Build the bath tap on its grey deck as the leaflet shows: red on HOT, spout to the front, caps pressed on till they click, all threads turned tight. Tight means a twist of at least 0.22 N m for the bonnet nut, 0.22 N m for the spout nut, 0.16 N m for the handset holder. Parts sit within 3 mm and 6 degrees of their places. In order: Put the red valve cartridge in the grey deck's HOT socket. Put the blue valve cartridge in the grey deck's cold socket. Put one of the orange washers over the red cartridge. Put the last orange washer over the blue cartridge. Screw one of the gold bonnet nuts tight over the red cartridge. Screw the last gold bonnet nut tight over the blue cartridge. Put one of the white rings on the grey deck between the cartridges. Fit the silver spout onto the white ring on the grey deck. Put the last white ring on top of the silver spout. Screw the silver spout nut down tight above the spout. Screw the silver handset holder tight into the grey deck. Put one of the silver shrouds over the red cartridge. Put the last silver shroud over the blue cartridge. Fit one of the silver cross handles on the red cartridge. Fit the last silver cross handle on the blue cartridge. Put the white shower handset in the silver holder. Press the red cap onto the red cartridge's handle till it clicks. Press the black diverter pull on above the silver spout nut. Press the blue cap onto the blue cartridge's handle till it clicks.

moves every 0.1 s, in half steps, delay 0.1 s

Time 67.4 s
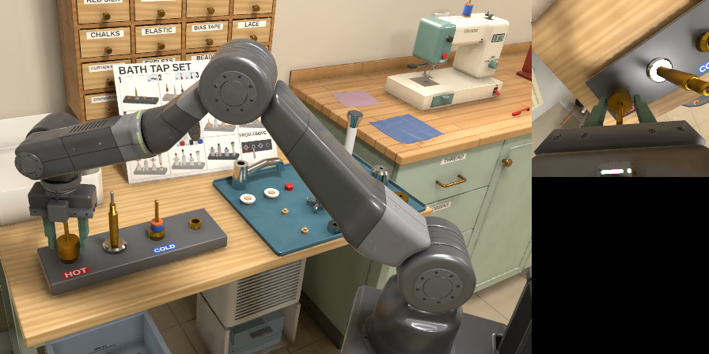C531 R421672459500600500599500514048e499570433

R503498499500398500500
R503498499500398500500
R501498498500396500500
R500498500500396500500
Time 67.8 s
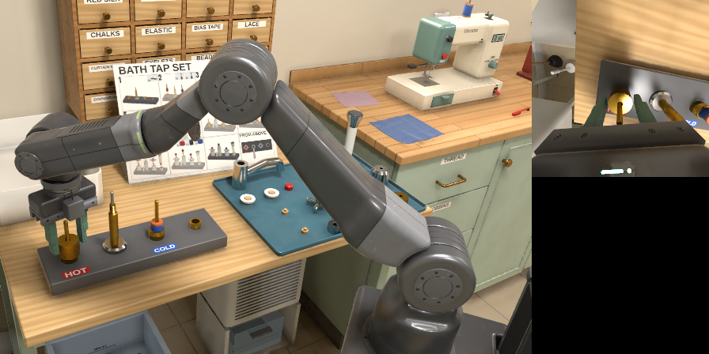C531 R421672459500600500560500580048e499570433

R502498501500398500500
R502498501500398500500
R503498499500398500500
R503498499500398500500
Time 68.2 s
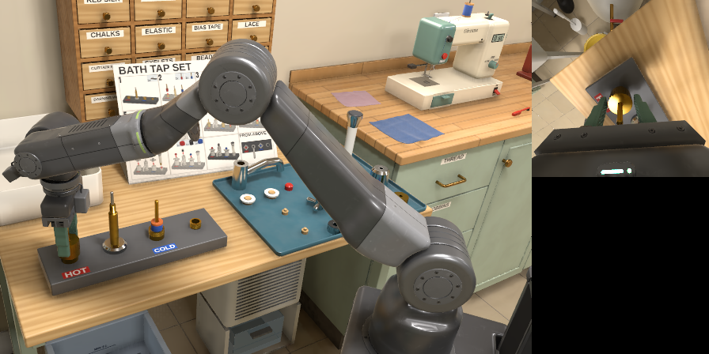C531 R421672459500600500486500599048e499570433

R503498499500398500500
R502498501500396500500
R502498501500396500500
R503500499499398502500
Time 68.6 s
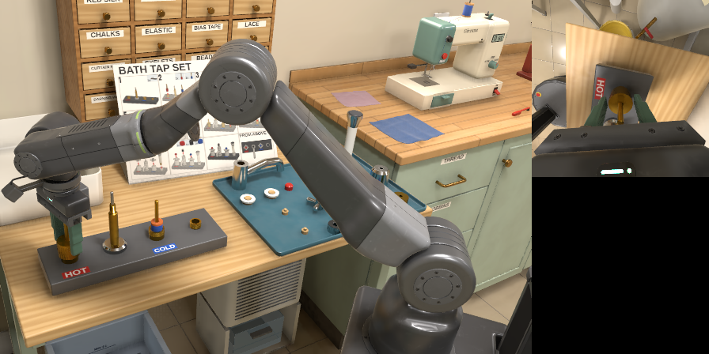C531 R421672459500600500420500560048e499570433

R503500499499398502500
R502498501500398500500
R500498500502398501500
R501498498502398501500
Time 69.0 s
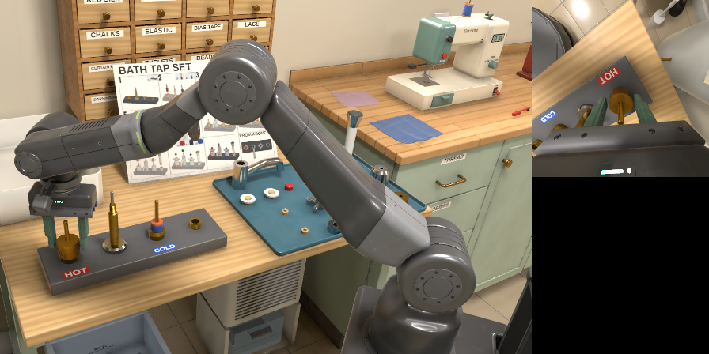C531 R421672460500600500401500486048e499570433

R503498499500396500500
R503498499500404500500
R502498501500442500500
R502498501500480500500
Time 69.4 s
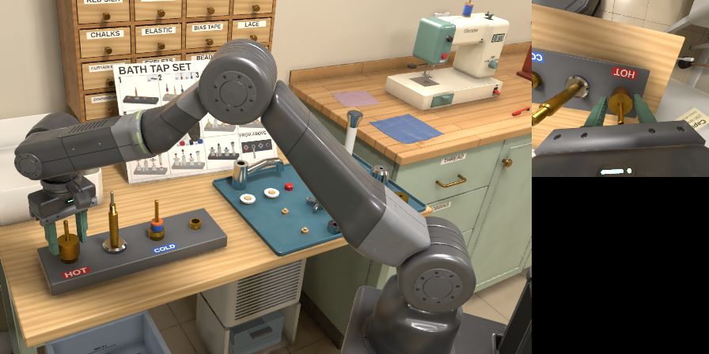C531 R421672459500600500431500428048e499570433

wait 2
R503498499500500500460
R501498498500500500460
R501498498499500502460
hold
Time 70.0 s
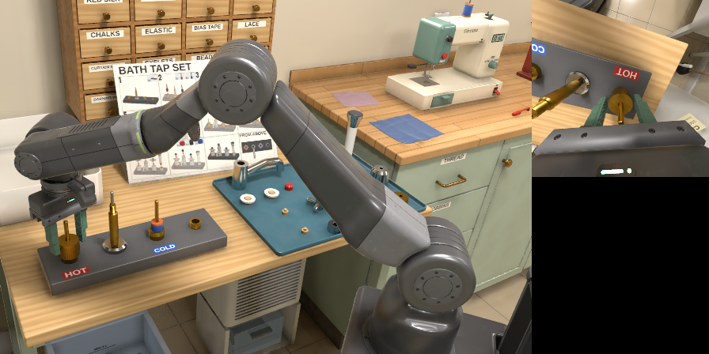C531 R421672459500600500438500422048e499570433

R502498501500500500500
R502498501500500500490
R502498501500508500490
R502498501500544500490
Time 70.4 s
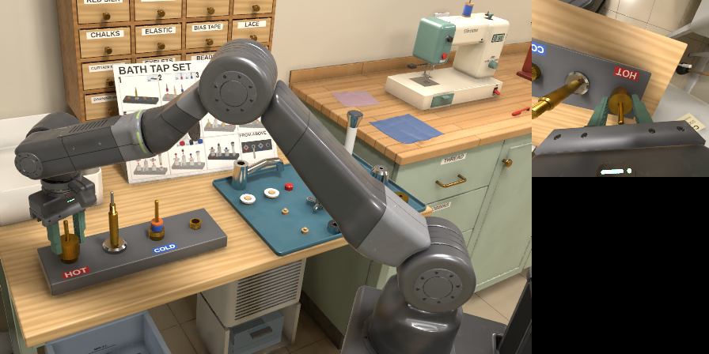C531 R421672459500600500438500422040e499570433

R502498501500582500500
R503498499500600500500
R503498499500602500500
R503498499500602500500
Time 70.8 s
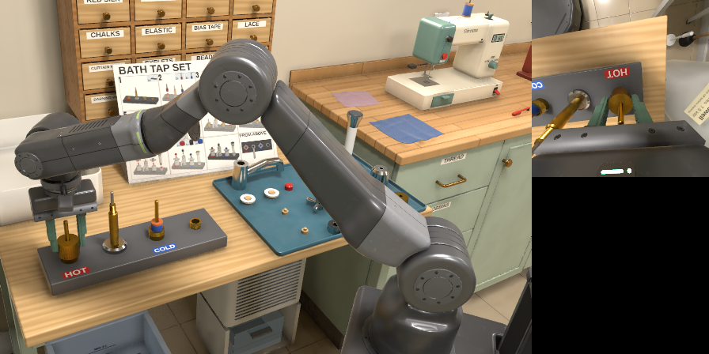C531 R421672459500600500411500454040e499570433

R502498501500602500500
R503498499500604500500
R503498499500604500500
R503498499500602500500
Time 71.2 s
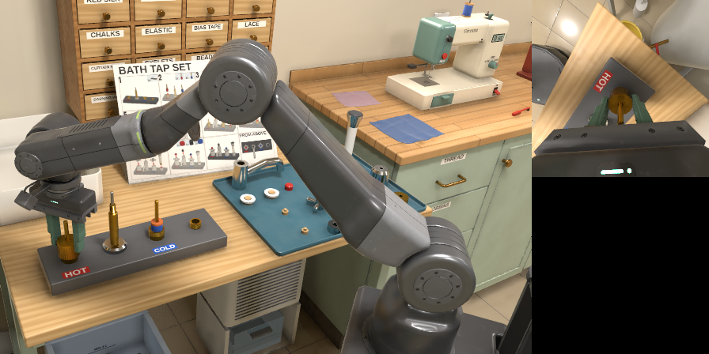C531 R421672459500600500408500540040e499570433

R503498499500602500500
R503498499500604500500
R503498499500604500500
R503498499500602500500
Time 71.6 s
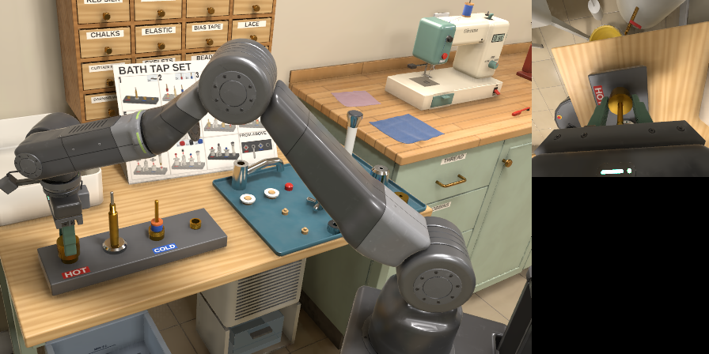C531 R421672459500600500463500593040e499570433

R503498499500602500500
R503498499500602500500
R503498499500602500500
R503498499500604500500
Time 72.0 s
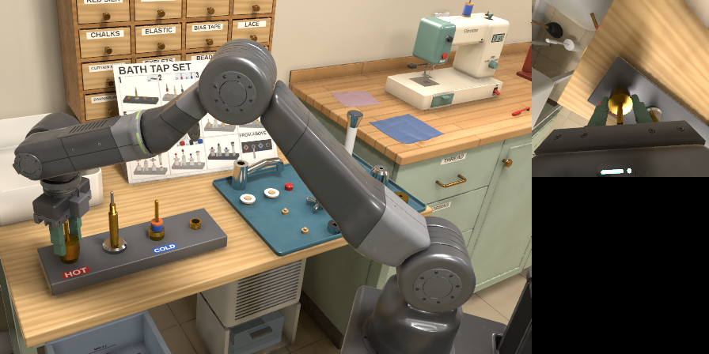C531 R421672460500600500539500592040e499570433

R503498499500604500500
R503498499500602500500
R503498499500602500500
R503498499500604500500
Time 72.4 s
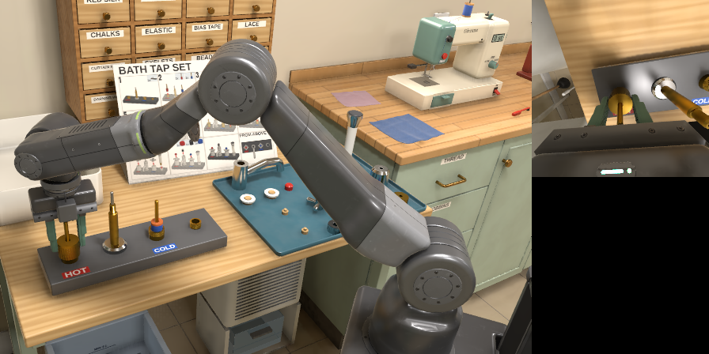C531 R421672460500600500589500546040e499570433

R503498499500604500500
R503498499499602502500
R501498498499602502500
R501498498500602500500
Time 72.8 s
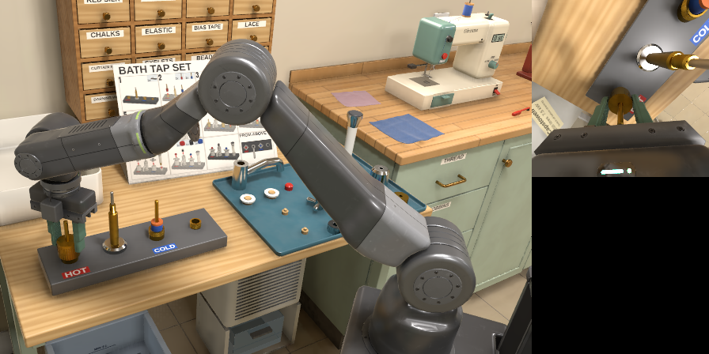C531 R421672460500600500592500461040e499570433

R501498498500602500500
R501498498500604500500
R501498498500596500500
R501498498500560500500
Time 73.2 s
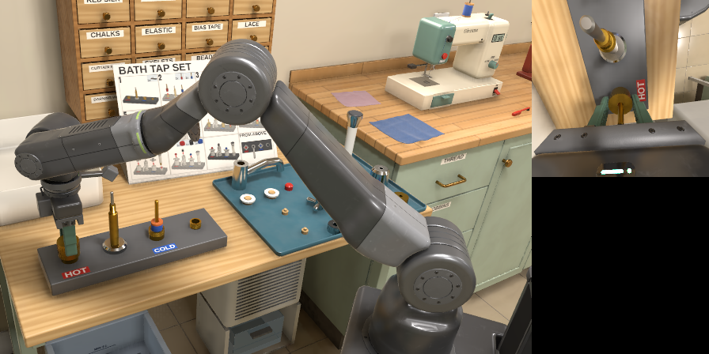C531 R421672460500600500537500407040e499570433

hold
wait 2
R501498498500500500510
R501498498500500500508
hold
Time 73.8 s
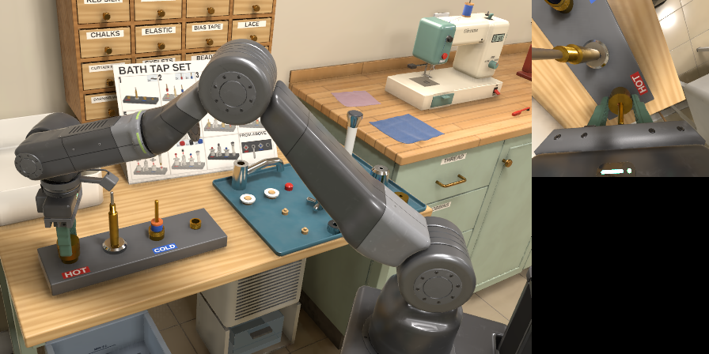C531 R421672459500600500511500401040e499570433

hold
hold
hold
R503498502500476500500
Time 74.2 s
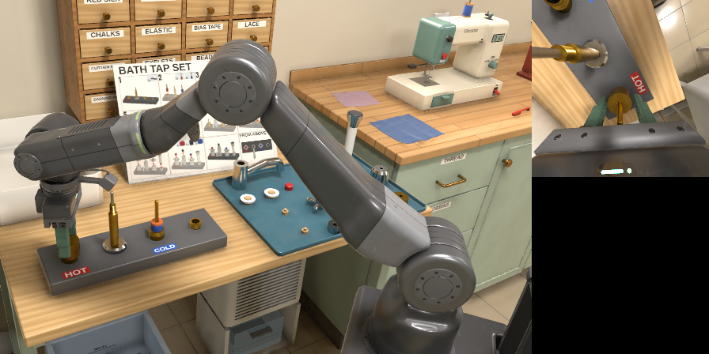C531 R421672459500600500511500401048e499570433

R502498501500434500500
R502498501500406500500
R503498499500398500500
R503498499500398500500
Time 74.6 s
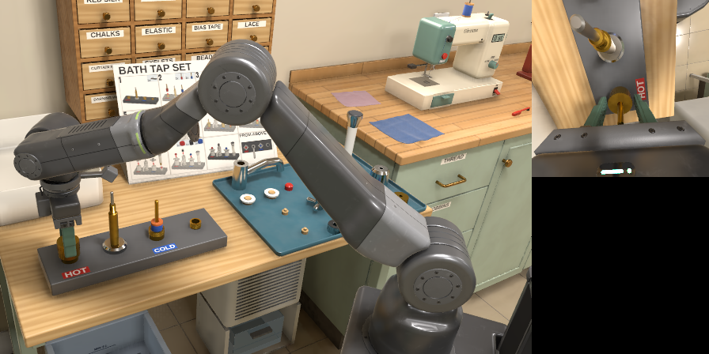C531 R421672459500600500551500414048e499570433

R503498499499398502500
R502500501499396502500
R502498501500396500500
R500498500500398500500
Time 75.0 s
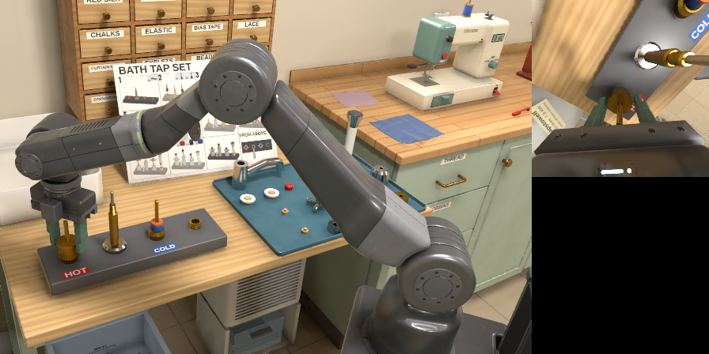C531 R421672459500600500597500476048e499570433

R501498498500398500500
R503498499500398500500
R503498499500398500500
R502498501500398500500
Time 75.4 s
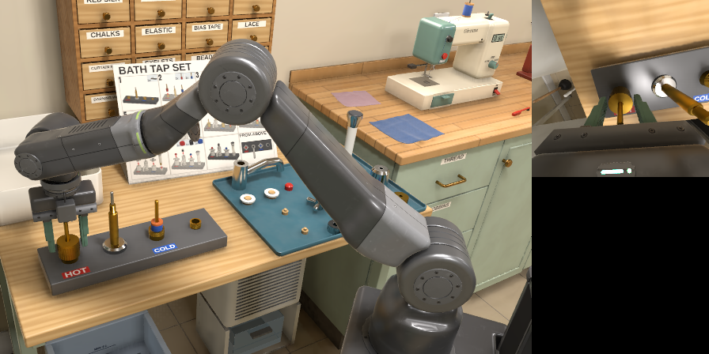C531 R421672459500600500586500551048e499570433

R502500501500396500500
R503500499500396500500
R503498499500398500500
R503496499500398500500
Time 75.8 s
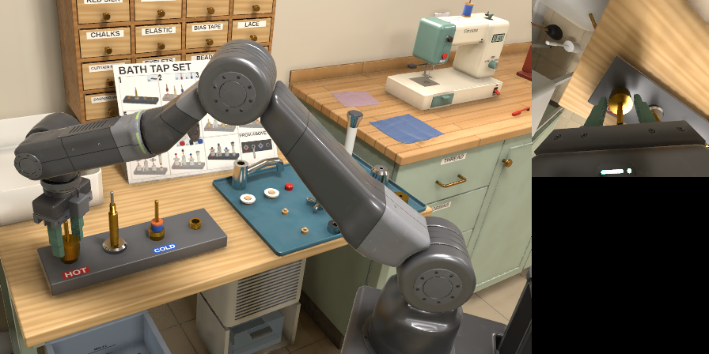C531 R421672459500600500524500597048e499570433

R502498501500398500500
R502498501500398500500
R502498501500398500500
R503498499499396502500
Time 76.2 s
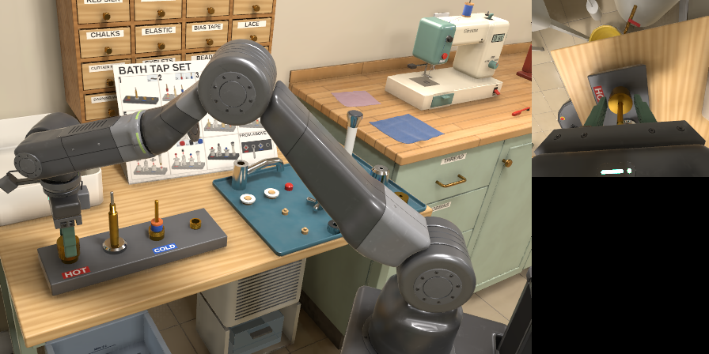C531 R421672459500600500449500586048e499570433

R501498498499396502500
R503498499502398501500
R502500501502398501500
R502498501500398500500
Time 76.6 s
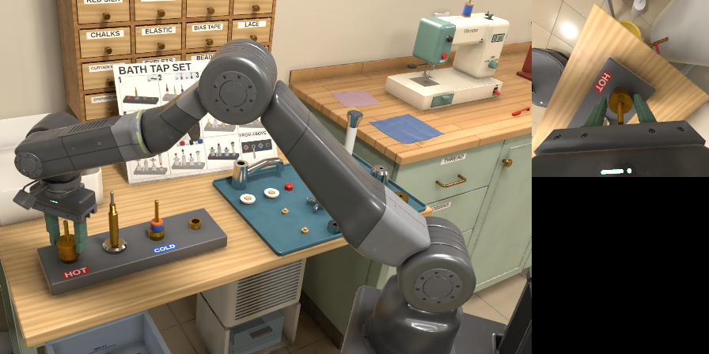C531 R421672459500600500403500524048e499570433

R502498501500398500500
R501498498500398500500
R501498498500396500500
R503500499500420500500
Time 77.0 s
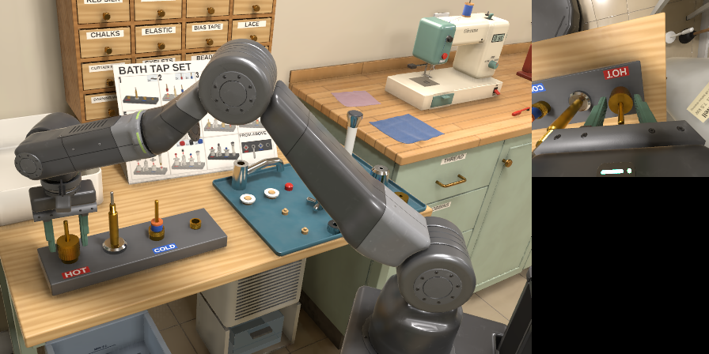C531 R421672459500600500414500449048e499570433

R503500499500462500500
R502498501
hold
hold
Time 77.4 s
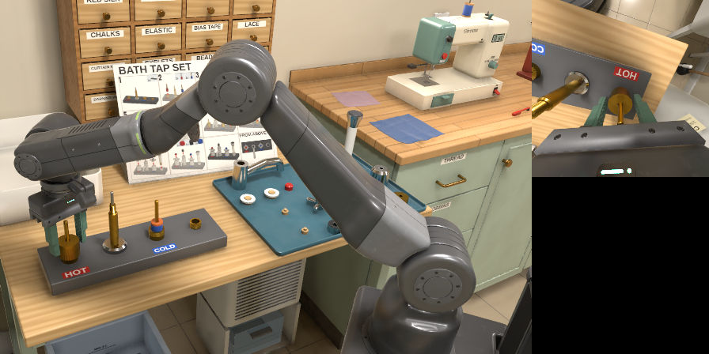C531 R421672459500600500438500421048e499570433

R503498499499500502460
R503498499499500502460
R503498499500502500460
hold
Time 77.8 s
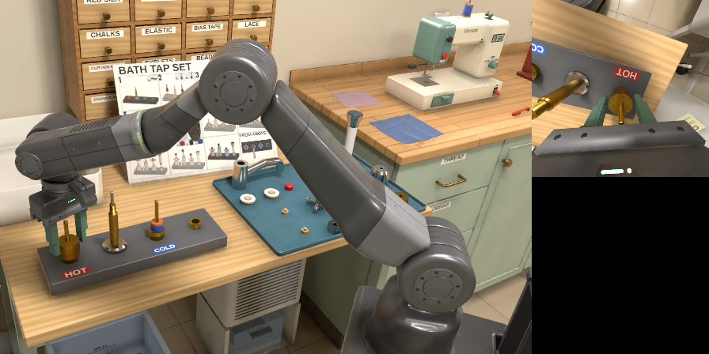C531 R421672459500600500438500421048e499570433

R500498500500500500460
R502498501500500500490
R502498501500524500490
R502498501500566500490
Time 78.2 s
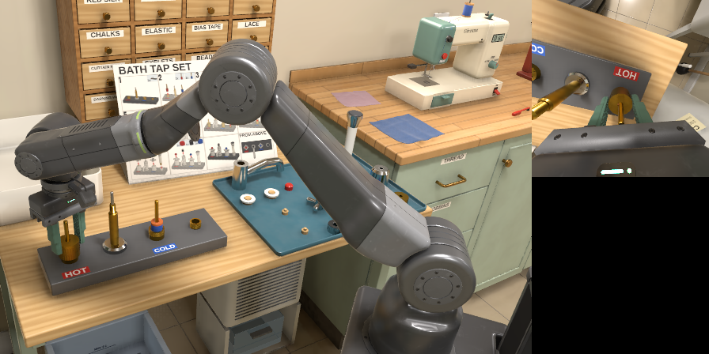C531 R421672459500600500438500422040e499570433

R502498501500594500500
R502498501500602500500
R502498501500604500500
R502498501500604500500
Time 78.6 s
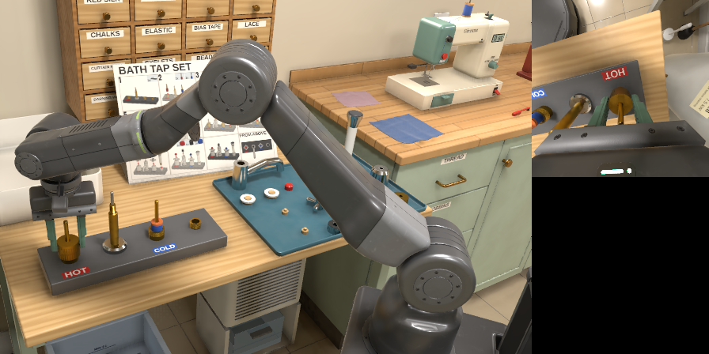C531 R421672459500600500407500463040e499570433

R502498501500604500500
R502498501500604500500
R503498499500604500500
R504498501500604500500
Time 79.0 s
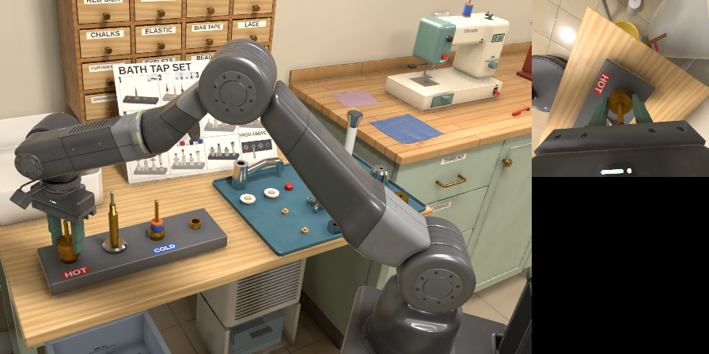C531 R421672459500600500413500550040e499570433

R504498501500604500500
R504498501500604500500
R504498501500604500500
R504498501500604500500
